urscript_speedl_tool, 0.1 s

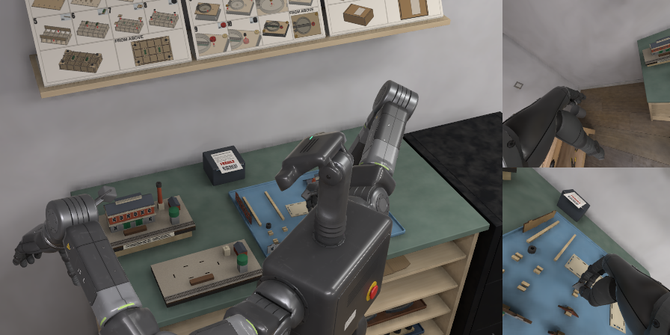R 216 1394 1627, -2 100 6, -38 -7 92, 0, tips 15 40 124, 24 53 125, 6 53 125, -10 40 62, -21 39 56. L -372 952 932, 0 100 0, 83 0 -56, 96, tips 15 12 123, 21 -106 124, 4 -106 125, -13 -107 122, -28 -104 102. Base. Camera 1454, 1 60 80, 100 -1 0

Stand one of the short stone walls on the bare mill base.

speedl(in_tool([-0.004, -0.006, -0.015, 0.00, 0.00, 0.00]), a=5) # right
rq_move(255) # right
set_thumb([0.000, 0.000, 0.000]) # right
set_index([0.000, 0.000, 0.000]) # right
set_middle([0.000, 0.000, 0.000]) # right
set_ring([0.001, -0.001, -0.017]) # right
set_little([-0.006, 0.001, -0.014]) # right
speedl(in_tool([-0.005, -0.001, 0.002, 0.00, 0.00, 0.00]), a=5) # left
rq_move(0) # left
set_thumb([0.000, 0.000, 0.000]) # left
set_index([0.000, 0.000, 0.000]) # left
set_middle([0.000, 0.000, 0.000]) # left
set_ring([0.000, 0.000, 0.000]) # left
set_little([0.000, 0.000, 0.000]) # left
set_base([0.000, 0.000, 0.00])
